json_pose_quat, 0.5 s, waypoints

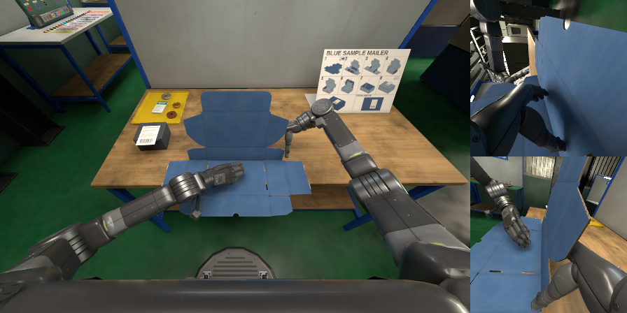R 501 -154 916, -39 30 -87, 34 93 16, 96, tips 15 -12 123, 21 99 126, 4 106 125, -13 107 122, -28 104 102. L 424 35 865, 75 -1 -66, -1 100 -3, 96, tips 16 10 123, 21 -105 124, 4 -106 125, -13 -107 122, -28 -104 102. Base. Head 0 52. Camera 72 -1 1427, 61 0 -79, 0 -100 0
{"right": {"position": [0.501, -0.154, 0.916], "rotation": [0.221, -0.149, -0.956, -0.120], "gripper": 0.096, "thumb": [0.015, -0.012, 0.123], "index": [0.021, 0.099, 0.126], "middle": [0.004, 0.106, 0.125], "ring": [-0.013, 0.107, 0.122], "little": [-0.028, 0.104, 0.102]}, "left": {"position": [0.424, 0.035, 0.865], "rotation": [0.409, -0.013, 0.912, -0.011], "gripper": 0.096, "thumb": [0.016, 0.010, 0.123], "index": [0.021, -0.105, 0.124], "middle": [0.004, -0.106, 0.125], "ring": [-0.013, -0.107, 0.122], "little": [-0.028, -0.104, 0.102]}, "base": [0.000, 0.000, 0.000], "head": [-0.001, 0.900]}

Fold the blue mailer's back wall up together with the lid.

{"right": {"position": [0.499, -0.158, 0.920], "rotation": [0.078, -0.053, -0.995, -0.046], "index": [0.022, 0.092, 0.128]}, "left": {"position": [0.424, 0.039, 0.857], "rotation": [0.405, -0.010, 0.914, 0.005], "gripper": 0.085, "thumb": [0.018, 0.008, 0.123], "index": [0.025, -0.090, 0.128]}}
